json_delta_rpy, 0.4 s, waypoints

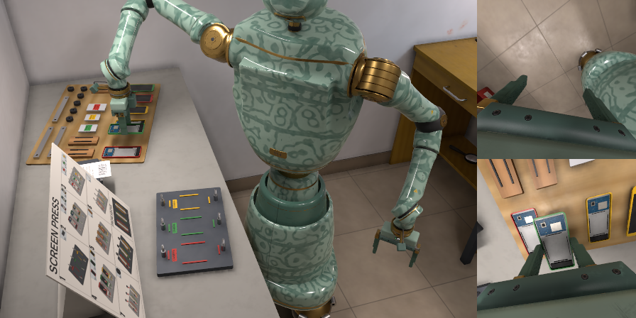R 285 -497 873, 0 0 -100, -86 -50 0, 54. L 83 407 528, 1 0 -100, 0 -100 0, 110. Base. Camera 1240 459 1744, -69 -38 -61, -48 87 0

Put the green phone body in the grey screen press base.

{"right": {"position": {"x": 78.4, "y": 137.9, "z": 37.2}, "rotation": {"roll": 0.2, "pitch": 0.2, "yaw": 2.6}, "grip": 0.46}, "left": {"position": {"x": 0.1, "y": 0.0, "z": -0.1}}, "base": {"forward": 0.1, "left": 0.1, "turn_left": 0.0}}
